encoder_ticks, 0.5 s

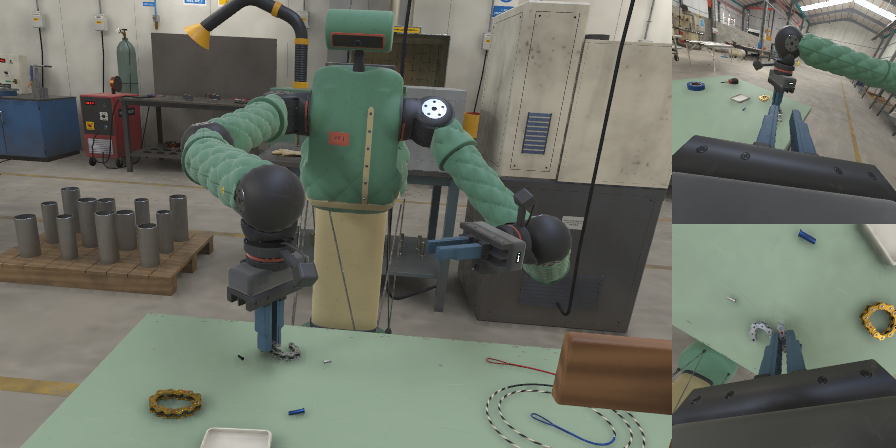R joints 86 10 -80 43 80 -92 157, 1063 -64 40, 0 0 -100, 83 -56 0, 8. L joints 44 34 -27 90 112 -47 126, 944 177 151, 42 -91 0, -91 -42 0, 18. Torso joints 571. Camera 1645 60 409, -95 -6 -31, -8 100 5
3026,2165,1134,2540,2962,997,3830,8,2552,2432,1742,3067,3318,1515,3480,18,571

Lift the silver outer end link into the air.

3077,2182,1133,2617,3000,945,3597,0,2578,2404,1718,3048,3296,1530,3493,18,571
